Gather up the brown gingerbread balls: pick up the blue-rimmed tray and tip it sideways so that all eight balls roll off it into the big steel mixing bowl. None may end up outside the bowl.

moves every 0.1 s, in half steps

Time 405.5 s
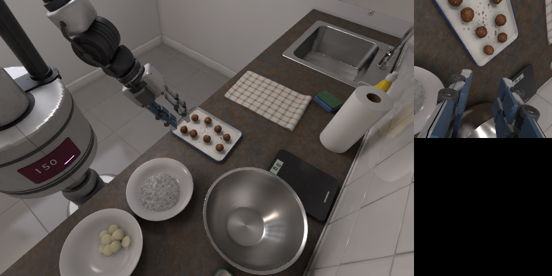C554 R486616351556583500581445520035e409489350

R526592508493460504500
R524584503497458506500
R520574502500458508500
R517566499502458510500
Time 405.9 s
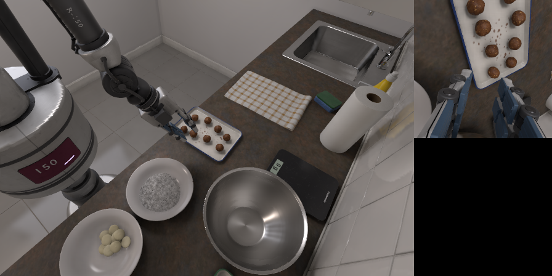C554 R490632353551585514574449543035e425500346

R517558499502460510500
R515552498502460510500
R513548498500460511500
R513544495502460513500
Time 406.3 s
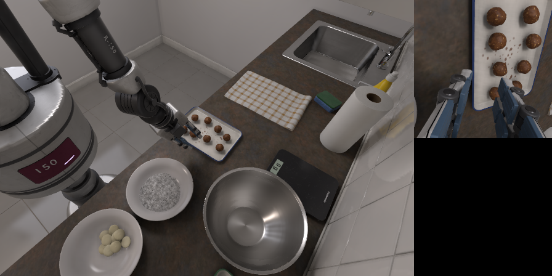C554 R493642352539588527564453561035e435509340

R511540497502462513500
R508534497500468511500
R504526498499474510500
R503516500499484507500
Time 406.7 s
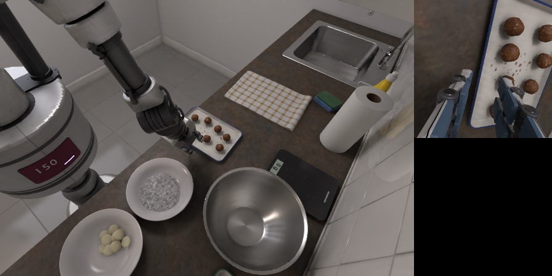C554 R495648352526590534553457573035e440517336

R500508500500492503500
hold
hold
R500500500
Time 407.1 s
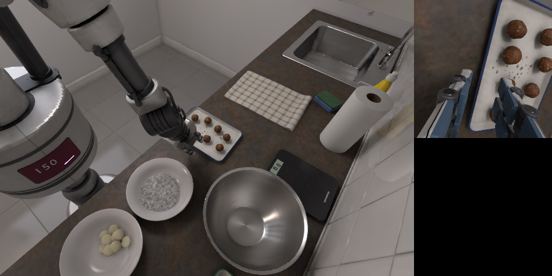C554 R495649352525591535552458574035e441518336

R500502500500500500481
R496508507497500503500
R491516516493500504500
R491528522493500504500
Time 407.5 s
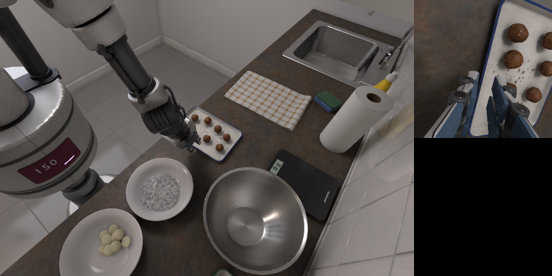C554 R494651354523592532553461575016e442518337

R494536521494500503500
R501538514
R505534510
R504528507
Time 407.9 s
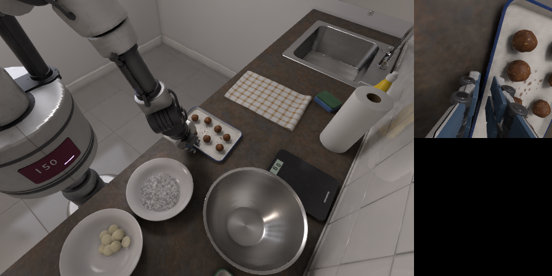C554 R494658357522593531553462576016e445523340

R502520504500500500484
R503510503
R502506504500502500500
R497504509500508500500
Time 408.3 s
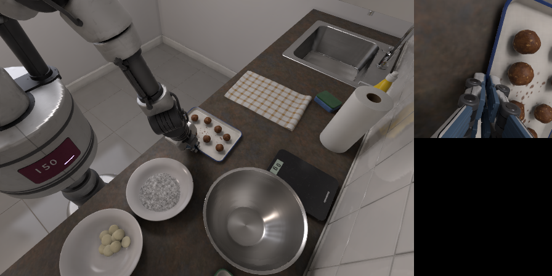C554 R495660357522593531554462575004e447526341

R488504513500516500500
R478504521500526500500
R468504528499536501500
R464504532499540501500
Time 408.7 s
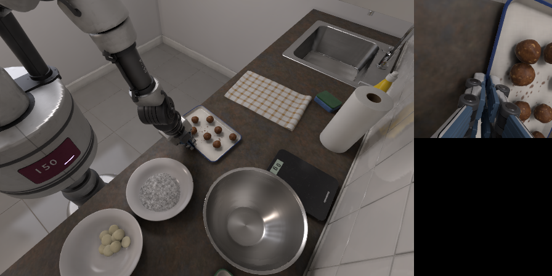C554 R491660361528592526567462563004e446523345

R463504537500542503500
R466504537500542503500
R467504538500542503500
R469504539500542503500
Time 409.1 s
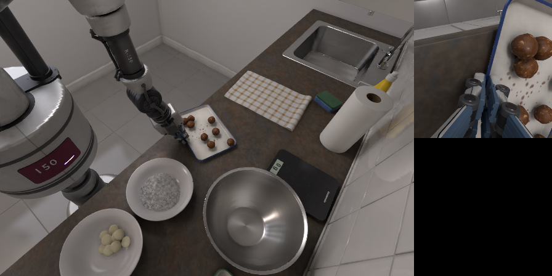C554 R485660368534592516583462542004e444521354

R472504542501542501500
R475504542501542501500
R476504543501542501500
R480504545503544503500
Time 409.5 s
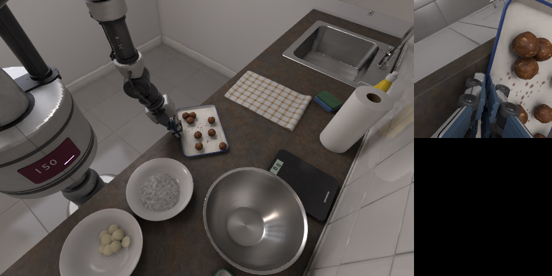C554 R480660376538592506591461516004e441520366

R485504546503544503500
R487504546503542503500
R490504546501542501500
R493504546501544501500
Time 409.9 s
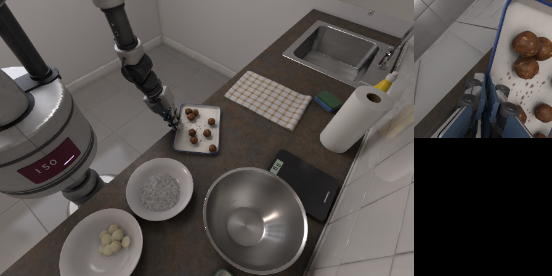C554 R478660384538592494592462490004e437520378

R496504545501544501500
R499504542503542500500
R500504541503538500500
R501504534504532501500
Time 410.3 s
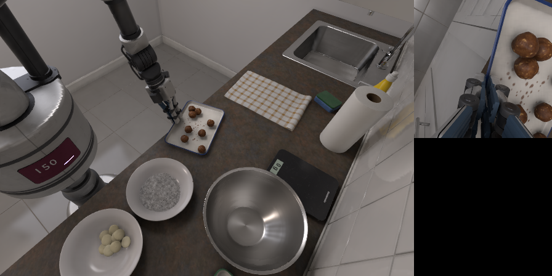C554 R477660392535592484585461465004e434522388

R502504527503524500510
R501508514498514493500
R500512508495506485500
R497510503491500478500
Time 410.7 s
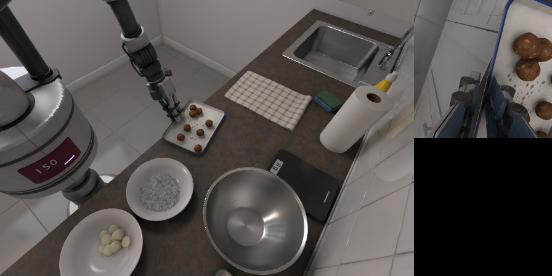C554 R477661394539590479580455459016e432525393

R497508503488500472500
R500508500486500471500
R504506501486500474500
R504504498491500483500
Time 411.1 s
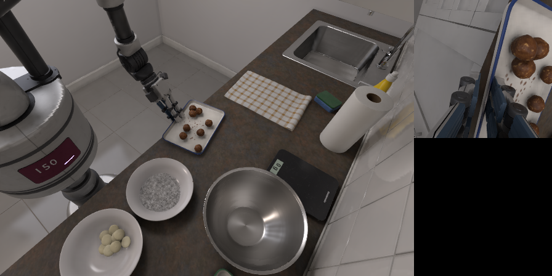C554 R477663395554579471570439464016e430531401

R503502500497500492500
R500500500
R500500500500500500484
hold
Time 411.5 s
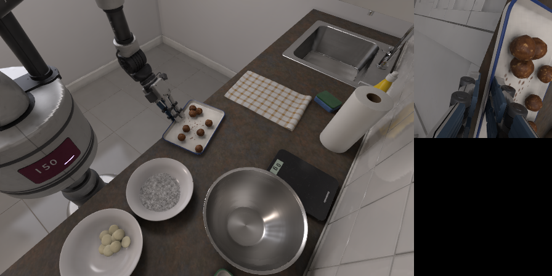C554 R477663395556578471569437464014e429532402

R500500500
hold
hold
hold
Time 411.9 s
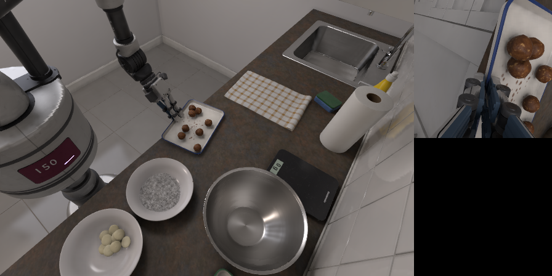C554 R478662395556577471569437465005e429532402

hold
hold
hold
hold
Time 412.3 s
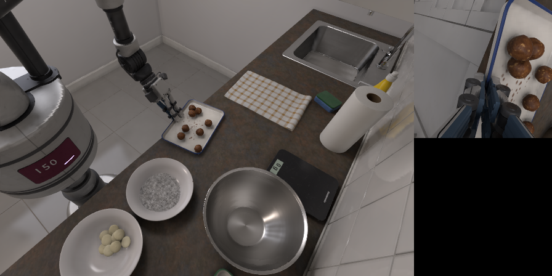C554 R478662395556577471569436465005e429532402

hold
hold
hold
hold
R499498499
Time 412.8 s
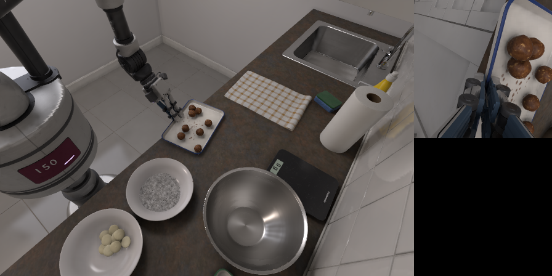C554 R478662395556577471569436465005e429532402

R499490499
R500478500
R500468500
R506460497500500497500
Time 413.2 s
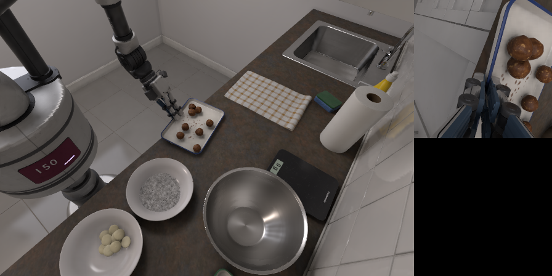C554 R477659394555578471570438464005e428529401

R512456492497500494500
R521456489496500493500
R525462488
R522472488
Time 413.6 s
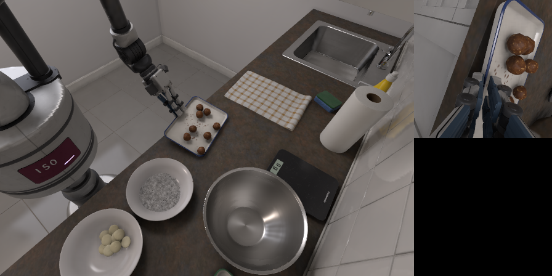C554 R481651393558576470568435465008e427523398

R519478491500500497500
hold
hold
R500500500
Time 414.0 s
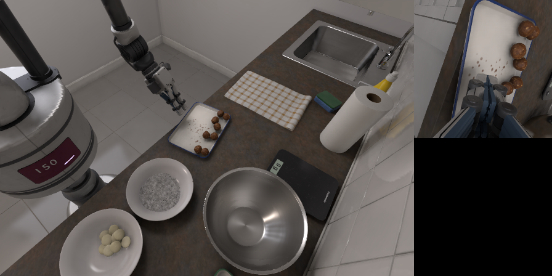C554 R483648391558575470567434465000e427521396

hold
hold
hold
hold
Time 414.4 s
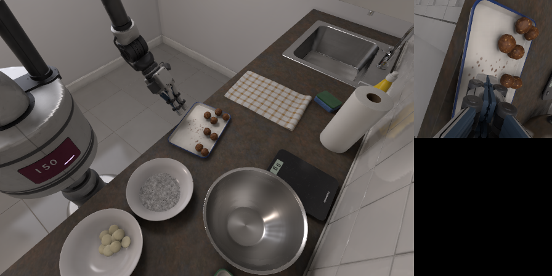C554 R483648391559575470567434465000e427521396

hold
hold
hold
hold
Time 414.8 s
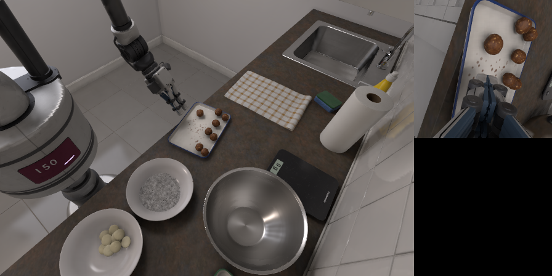C554 R483648391559575470567434465000e427521396

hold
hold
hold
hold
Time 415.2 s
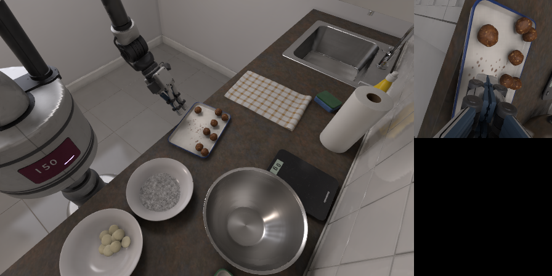C554 R483648391559575470567434465000e427521396

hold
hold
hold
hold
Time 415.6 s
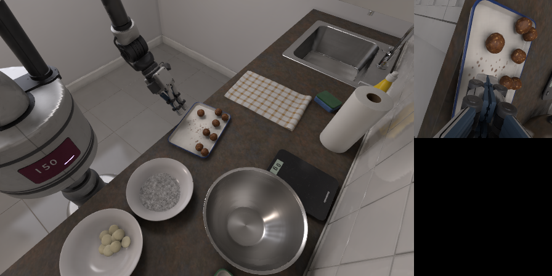C554 R483648391559575470567434465000e427521396

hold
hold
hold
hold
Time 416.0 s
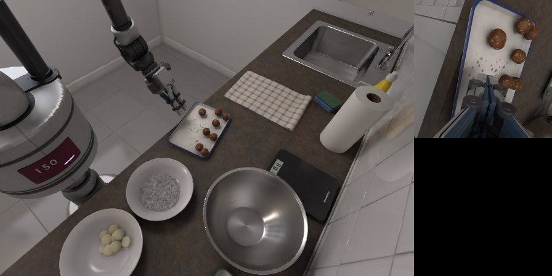C554 R483648391559575470567434465000e427521396

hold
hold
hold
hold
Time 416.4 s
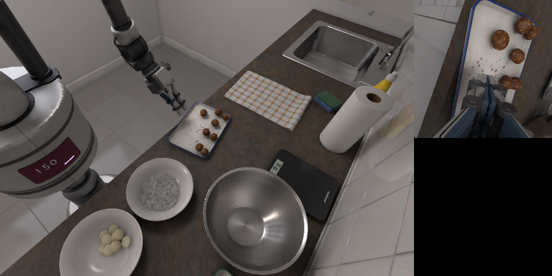C554 R483648391559575470567434465000e427521396

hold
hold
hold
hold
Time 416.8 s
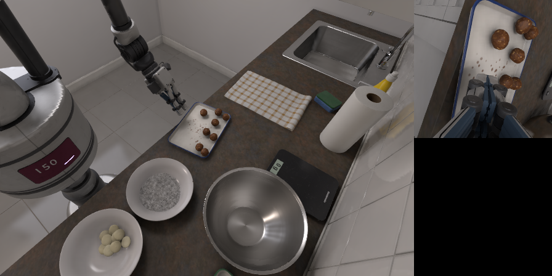C554 R483648391559575470567434465000e427521396

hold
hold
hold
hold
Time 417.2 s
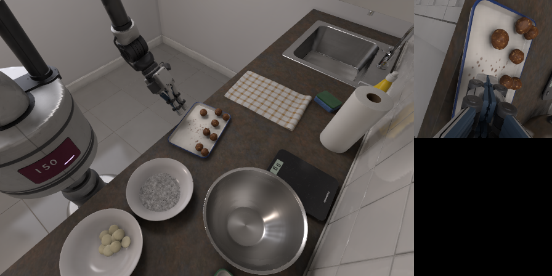C554 R483648391559575470567434465000e427521396

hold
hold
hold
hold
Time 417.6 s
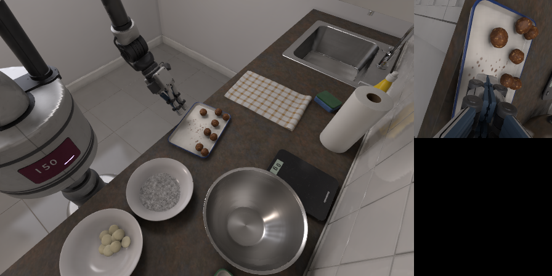C554 R483648391559575470567434465000e427521396

hold
R497506500505500510516
R494512500511500521500
R494520497515498531500
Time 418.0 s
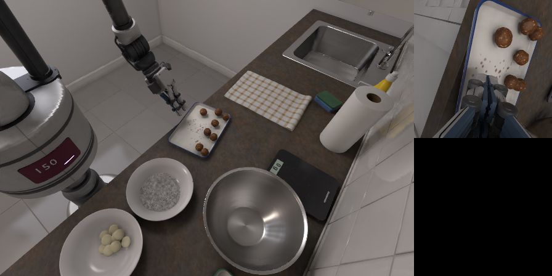C554 R483649392554580472571439463002e428520394

R493526499517498535500
R494530500517498532500
R499530501514498526500
R501532499508498515500
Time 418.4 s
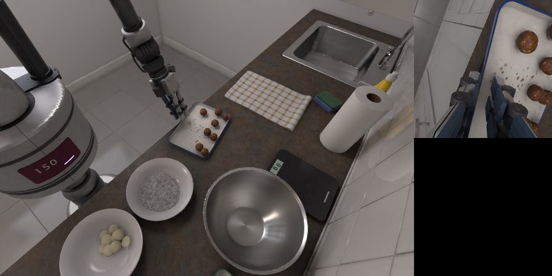C554 R481655391536591482582460459016e432520387

R504530498
R503524497501500501500
R504514498500500500484
R503508497
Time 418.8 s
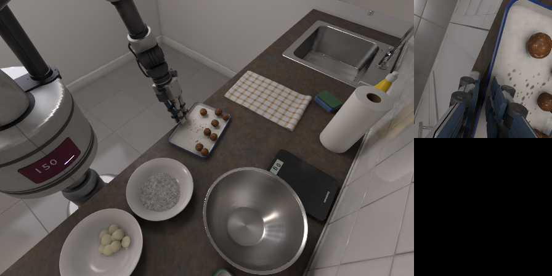C554 R482660391533593483583463459016e435523387

R503506500500500500500
R499504507500504500500
R493502513500508500500
R487502523500514500500
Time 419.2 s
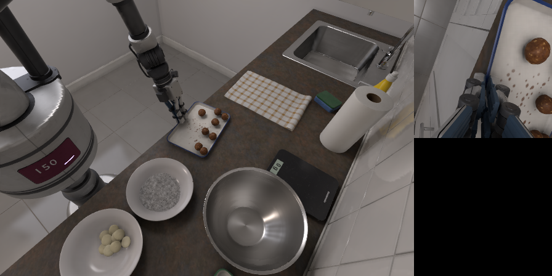C554 R482660392533593482582462457004e435524388

R486502530500518500500
R483502536501520501500
R483502533501520501500
R485502527501516501500
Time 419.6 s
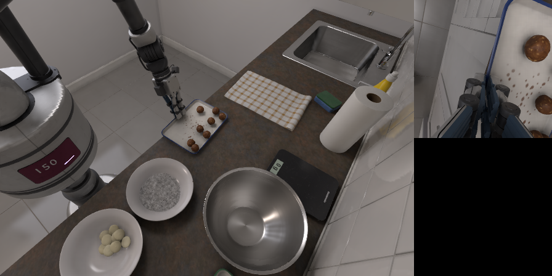C554 R479660398531592478575462446004e432526393

R488504522500512500510
R488508516499506499500
R488514513496502496500
R492516509498500496500
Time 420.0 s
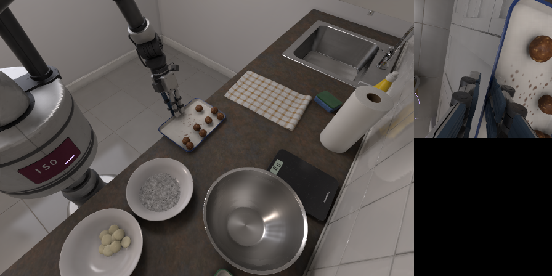C554 R477661401531592475572460443016e431527397

R497516503
R501514499
R501512499
hold
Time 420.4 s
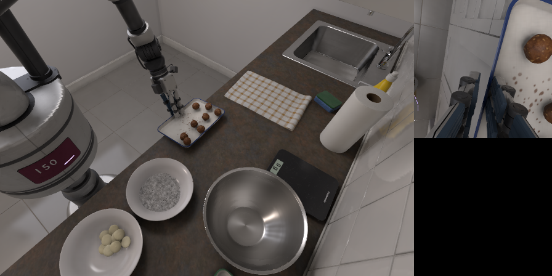C554 R476663402532591474571459443016e431529398

hold
hold
hold
hold
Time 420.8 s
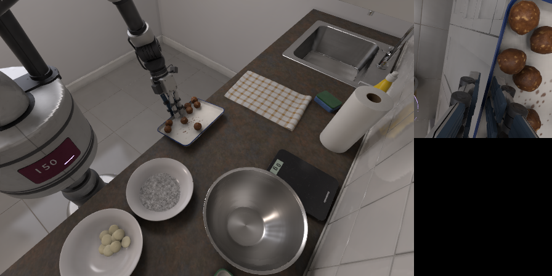C554 R476664402532591475571459443016e431529398

hold
hold
hold
hold
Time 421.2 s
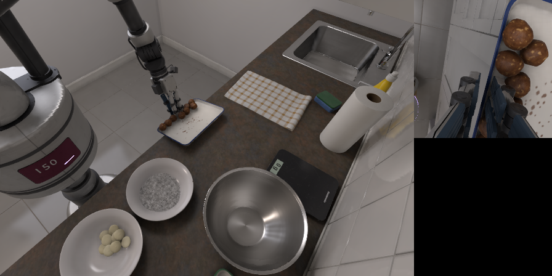C554 R476664402532591475571459443016e431529398

hold
hold
hold
hold
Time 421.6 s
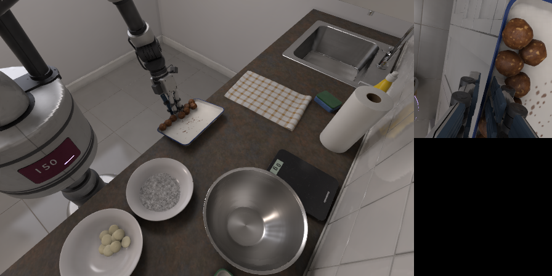C554 R476664402532591475571459443016e431529398

hold
hold
R500496500
R501492499
R506488497
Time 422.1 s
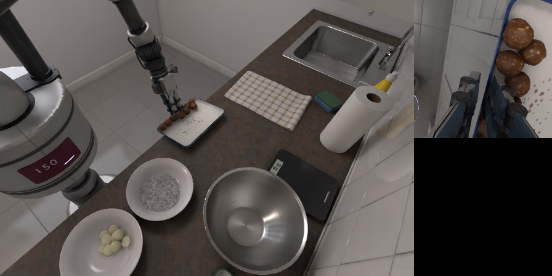C554 R476663402532591475571459443016e431529398

R511488491499500499500
R518490487493500493500
R522496482488500486500
R522500482482500478500
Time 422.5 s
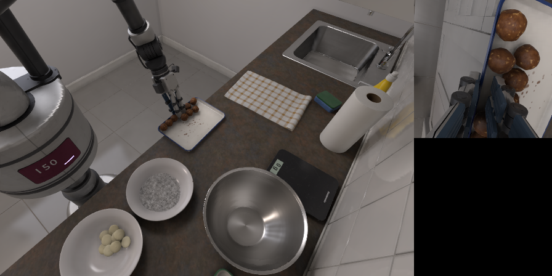C554 R479661400535589471570454445016e431529398

R521500484479500472500
R517500488482500475500
R512500492488500483500
R505500494494500492500
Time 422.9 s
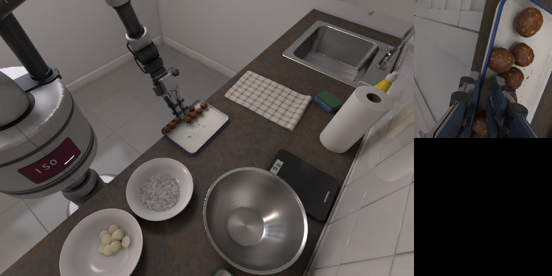C554 R483661397548579462561438451016e430534402

hold
R497506500
R496512504
R496512504
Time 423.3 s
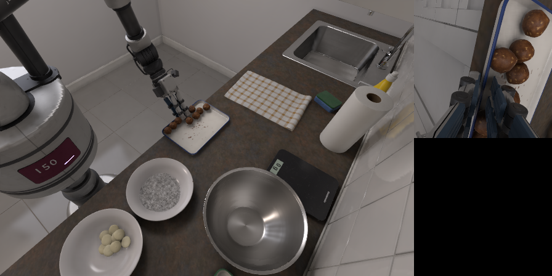C554 R482662397549578461561437451016e430535403

hold
hold
R500500500500500500484
R500500500
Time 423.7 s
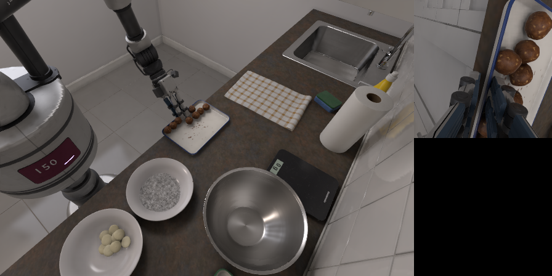C554 R482663397549578461561437451016e430536404

hold
hold
hold
hold
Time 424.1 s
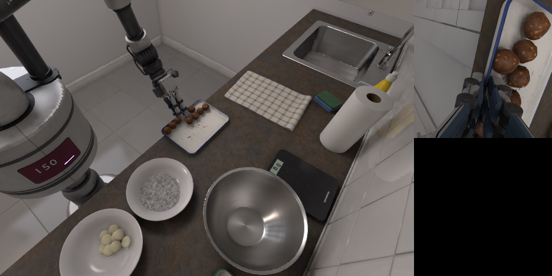C554 R482663397550577460560437451008e430536404

hold
hold
R500502500500500503510
R500502500500500503505
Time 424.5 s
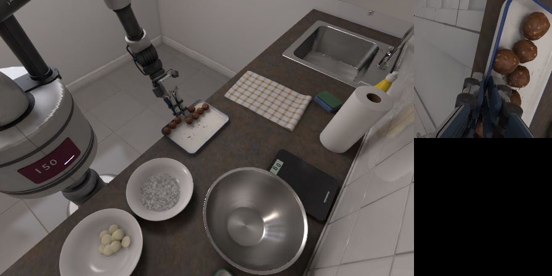C554 R482663397550577460560436451008e430536404

hold
hold
R500500500
R500498500
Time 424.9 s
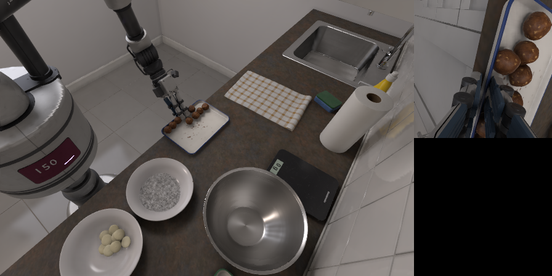C554 R482663397549578460561437451013e430536404

R500498500500500500487
hold
hold
hold
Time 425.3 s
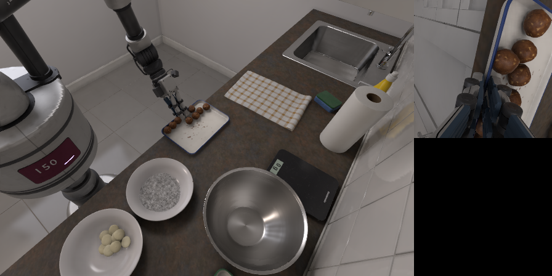C554 R482662397549578460560437451007e430535404

hold
hold
hold
hold
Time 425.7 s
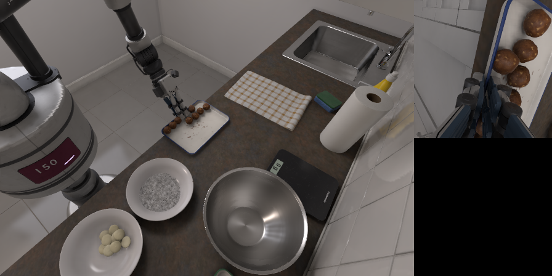C554 R482663397549577460560437451007e430536404

R500500500497500497500
R499500501496500493500
R499498501493500490500
R499496501493500490500
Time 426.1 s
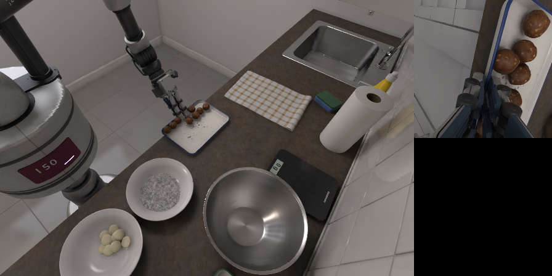C554 R482662397552574458557433453006e429537406

R499498501494500495500
R499500501497498497500
hold
hold
